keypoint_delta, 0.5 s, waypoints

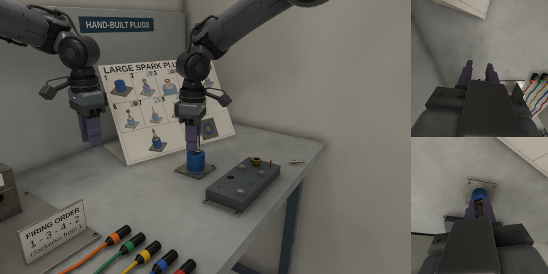R -30 310 752, 0 100 0, 24 0 97, 19. L -281 274 698, 0 100 0, 69 0 -73, 33. Base. Camera 387, 0 36 93, 100 -1 0

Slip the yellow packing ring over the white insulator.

R500503500496500487503500512 L500500500 B500500500
